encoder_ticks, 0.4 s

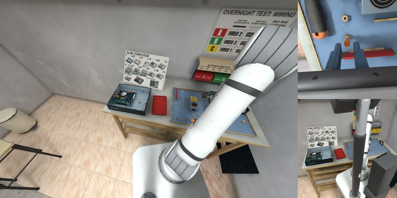R joints 50 23 122 0 35 -121, 339 -334 926, -1 0 -100, 94 -33 -1, 22. Torso joints 505. Base. Camera 0 140 1536, 64 -8 -76, -12 -99 0
2617,2314,3432,2044,2452,675,22,505,0,0,2048

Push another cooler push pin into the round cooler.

2617,2323,3432,2041,2442,678,22,505,0,0,2048
